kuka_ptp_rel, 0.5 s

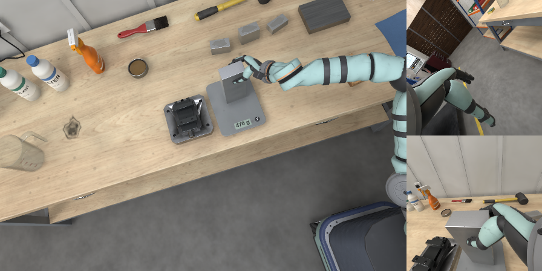R joints 59 131 -59 93 90 -46 137, 462 -706 212, 80 -4 -60, -12 -99 -9, 31, tips 3 20 103, 19 62 105, 4 66 106. L joints 150 48 -95 101 128 -93 111, 478 -10 240, 0 0 -100, -100 0 0, 81, tips 13 10 103, 18 -89 104, 3 -90 105. Torso joints 164. Camera 554 -249 1105, 5 -31 -95, -95 27 -14

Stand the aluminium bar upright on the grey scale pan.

R: PTP_REL {A1 -0.08, A2 -0.67, A3 -1.61, A4 -1.41, A5 -0.20, A6 2.06, A7 -1.45}
R: GRIP(15.9)
L: PTP_REL {A1 -0.13, A2 -0.50, A3 -0.02, A4 -0.63, A5 0.03, A6 -0.06, A7 -0.19}
